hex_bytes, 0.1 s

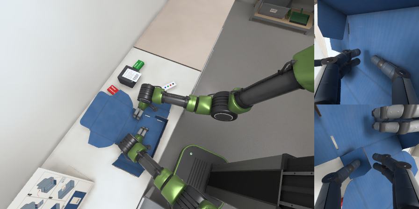R -144 827 316, -42 83 -36, -33 -51 -79, 27, tips 0 -23 146, 12 21 146, -12 21 146. L -111 876 220, 28 70 66, -28 72 -64, 22, tips 0 18 144, 12 -21 146, -12 -21 147. Base. Camera 903, -4 91 42, 100 4 0

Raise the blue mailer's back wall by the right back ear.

7F97C17EB8C283A7E0CAA800800800800800800800800800800800800800800800881800800800800800800800800800800800800
